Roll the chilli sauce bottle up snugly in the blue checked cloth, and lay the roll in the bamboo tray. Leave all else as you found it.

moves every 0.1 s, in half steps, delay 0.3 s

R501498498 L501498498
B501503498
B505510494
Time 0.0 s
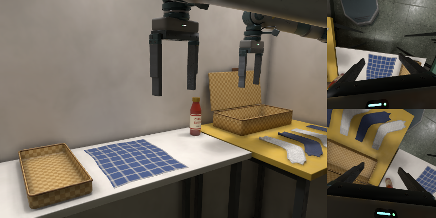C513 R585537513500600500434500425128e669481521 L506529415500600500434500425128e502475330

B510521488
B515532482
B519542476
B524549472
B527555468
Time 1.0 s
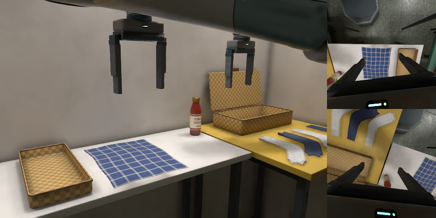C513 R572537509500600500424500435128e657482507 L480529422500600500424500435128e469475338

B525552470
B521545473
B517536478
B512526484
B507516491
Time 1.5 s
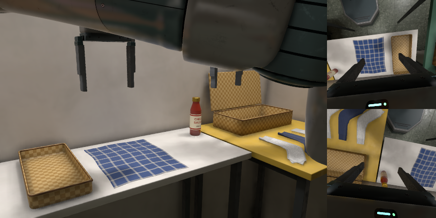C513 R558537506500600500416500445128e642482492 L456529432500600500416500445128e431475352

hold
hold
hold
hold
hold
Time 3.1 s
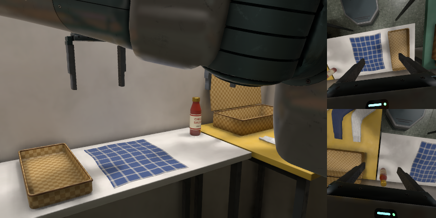C513 R554540507498600506414501450121e639483489 L451529435500600500415500448128e423475356

R460556524541514520495
R460554524543514521500
R460554524542514519495
R460554524542514519500
R461550522541514518500
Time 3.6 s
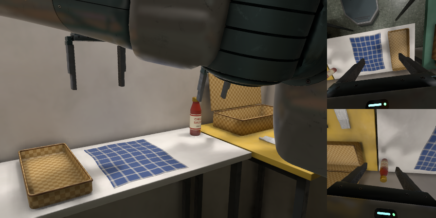C513 R546552513488593535409503460107e639489490 L451529435500600500415500448128e423475356

R470542518534512517500
R478528511527508513500
R489514508
R495504502507502504497
R498500499502502501497
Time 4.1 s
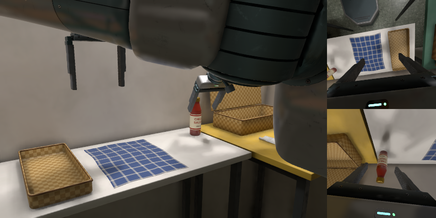C513 R537563518482577561405501470102e633500491 L451529435500600500415500448128e423475356

hold
R501498498500500500500
hold
hold
hold
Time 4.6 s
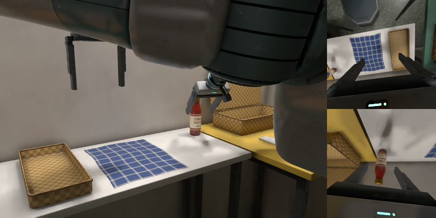C513 R536565519481572567404500473099e631503491 L451529435500600500415500448128e423475356

hold
hold
hold
R502496496
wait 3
R499510511500500500495
R495526525500500500483
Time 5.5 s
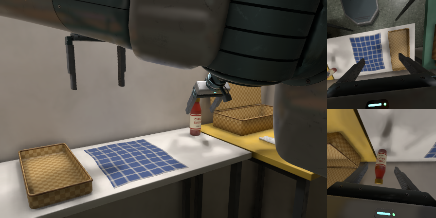C513 R536565518481572567404500472099e631503491 L451529435500600500415500448128e423475356

R491548545
R487562557502500501494
R487560557
R491550545
R495528527
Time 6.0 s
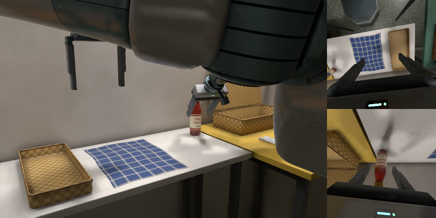C513 R535570523481572567404500472076e630505491 L451529435500600500415500448128e423475356

hold
hold
R501498498500500500460
R501498498500500500460
R501498498500500500460
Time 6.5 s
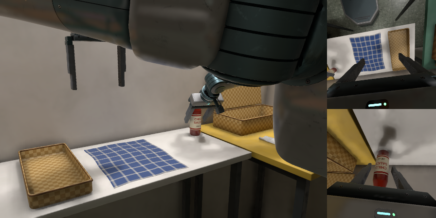C513 R533578531481572567404500472076e629510490 L451529435500600500415500448128e423475356

R501498498500500500490
R501498498500500500490
R501498498500500500490
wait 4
R501488498496502503500
R501474498491506504500
R502452496483510507500
R503434495479514509500
R502434492479514509500
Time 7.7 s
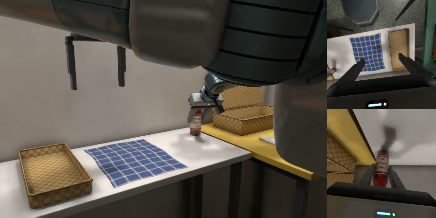C513 R533579531481572567404500473049e629510490 L451529435500600500415500448128e423475356

R502446492485512507500e496468503
R501466494491506504500e495478502
hold
R501492498
hold
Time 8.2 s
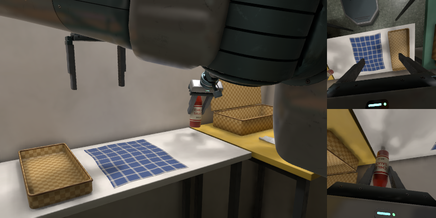C513 R533568530482580557402491482049e630502491 L451529435500600500415500448128e423475356

hold
hold
R498496492496504503500 L503506495500494500497
R493496485488508505500 L507514492500488500488
R483494473479514509500 L509530487500476500500
R476494461471520511500 L513542484500466500492
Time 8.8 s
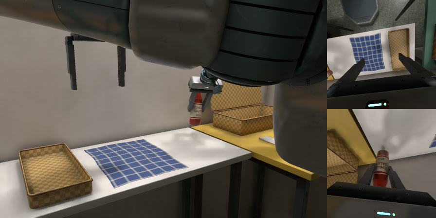C513 R533567530482580557402491483049e630502491 L451529435500600500415500448127e423475356

R469494453465524515500 L515552481500458500500
R465494447462526516500 L516554479500456500491
R463496443462526516500 L516554479500454500500
R458498438462524516500 L517554477500454500492
R451500432462524516500 L516554479500454500500
